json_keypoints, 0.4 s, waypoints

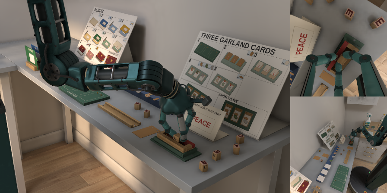R 402 -203 901, 23 3 -97, -96 -15 -23, 23, tips 0 -16 149, 19 11 151, -19 11 152. Base. Camera -149 -966 1406, 45 81 -38, 87 -49 0
{"arm": {"points": [375.1, -206.1, 1018.1, 422.9, -199.4, 906.2, 381.3, -205.8, 896.3], "thumb": [0.0, -16.1, 149.0], "index": [19.2, 11.1, 151.4], "middle": [-18.6, 10.7, 151.7]}, "base": [0.0, 0.0, 0.000]}

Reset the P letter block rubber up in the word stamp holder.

{"arm": {"points": [374.9, -206.1, 1035.0, 415.5, -200.4, 921.3, 388.3, -204.5, 914.9], "thumb": [0.0, -16.1, 149.2], "index": [10.4, 5.8, 147.7], "middle": [-9.8, 5.4, 147.8]}}
